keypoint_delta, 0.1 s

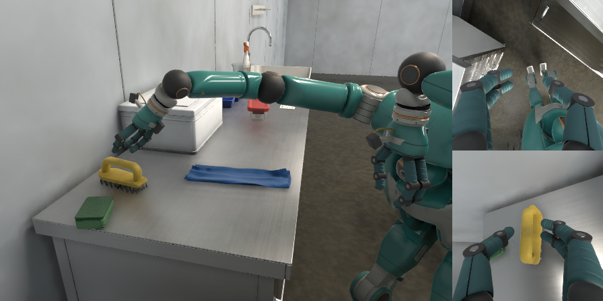R -277 343 837, -66 74 8, 37 24 90, 43, tips 0 -31 146, 12 29 147, -12 29 147. L 333 334 581, -2 100 1, -25 -1 97, 50, tips 0 34 145, 12 -33 147, -12 -32 146. Camera 462, 0 39 92, 100 0 0

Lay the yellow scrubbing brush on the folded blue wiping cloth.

R500500500499499496502501504t500500500i500499500m500499500 L523495460498501501509500495t500500500i500500500m500500500
